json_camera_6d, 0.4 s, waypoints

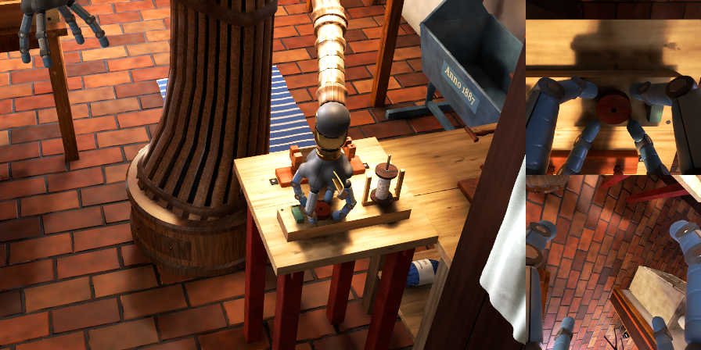R -510 -323 1807, 22 89 39, -12 43 -90, 195, tips 0 -110 179, 109 0 179, 0 109 179, -109 0 179. L 149 82 1800, -4 74 67, -48 57 -66, 68, tips 0 44 178, 43 0 179, 0 -44 178, -43 0 178. Camera 1312, 4 -74 -67
{"right": {"position": [-0.510, -0.323, 1.807], "rotation": [0.967, -0.151, -0.203, -0.122, 0.426, -0.897], "gripper": 0.195, "thumb": [0.000, -0.110, 0.179], "index": [0.109, 0.000, 0.179], "middle": [0.000, 0.109, 0.179], "ring": [-0.109, 0.000, 0.179]}, "left": {"position": [0.149, 0.082, 1.800], "rotation": [0.877, 0.347, -0.333, -0.480, 0.574, -0.664], "gripper": 0.068, "thumb": [0.000, 0.044, 0.178], "index": [0.043, 0.000, 0.179], "middle": [0.000, -0.044, 0.178], "ring": [-0.043, 0.000, 0.178]}}

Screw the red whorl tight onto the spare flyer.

{"right": {"position": [-0.510, -0.323, 1.807], "rotation": [0.967, -0.151, -0.203, -0.122, 0.426, -0.897], "gripper": 0.195, "thumb": [0.000, -0.110, 0.179], "index": [0.109, 0.000, 0.179], "middle": [0.000, 0.109, 0.179], "ring": [-0.109, 0.000, 0.179]}, "left": {"position": [0.150, 0.084, 1.801], "rotation": [0.876, 0.346, -0.334, -0.480, 0.573, -0.665], "gripper": 0.062, "thumb": [0.000, 0.040, 0.178], "index": [0.039, 0.000, 0.179], "middle": [0.000, -0.040, 0.178], "ring": [-0.039, 0.000, 0.178]}}
